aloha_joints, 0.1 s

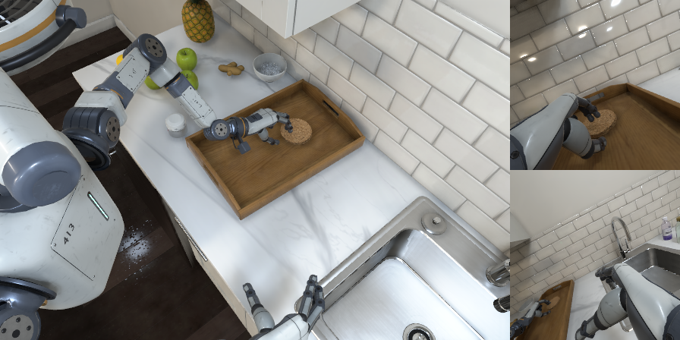R joints 28 37 -14 113 -97 58 -138, 453 -44 1180, -12 90 -42, 98 18 10, 96, tips 15 -12 123, 21 106 124, 4 106 125, -13 107 122, -28 104 102. L joints 6 84 -54 103 -30 -53 147, 428 476 955, 57 16 -81, -58 -62 -53, 37, tips 15 -21 124, 24 -73 125, 6 -73 125, -10 -41 65, -21 -39 59. Torso joints 683. Camera 426 -228 1837, -6 54 -84, 99 12 0
[0.108, 1.466, -0.946, 1.796, -0.529, -0.933, 2.570, 0.38, 0.015, -0.021, 0.124, 0.024, -0.073, 0.125, 0.006, -0.073, 0.125, -0.010, -0.041, 0.065, -0.021, -0.039, 0.059, 0.487, 0.644, -0.250, 1.974, -1.689, 1.008, -2.409, 1.00, 0.015, -0.012, 0.123, 0.021, 0.106, 0.124, 0.004, 0.106, 0.125, -0.013, 0.107, 0.122, -0.028, 0.104, 0.102, 0.683]

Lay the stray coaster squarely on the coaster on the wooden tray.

[0.108, 1.564, -0.934, 1.902, -0.464, -0.959, 2.559, 0.61, 0.015, -0.006, 0.124, 0.024, -0.087, 0.125, 0.006, -0.087, 0.125, -0.010, -0.040, 0.065, -0.021, -0.039, 0.059, 0.487, 0.644, -0.249, 1.974, -1.688, 1.008, -2.409, 1.00, 0.015, -0.012, 0.123, 0.021, 0.106, 0.124, 0.004, 0.106, 0.125, -0.013, 0.107, 0.122, -0.028, 0.104, 0.102, 0.683]
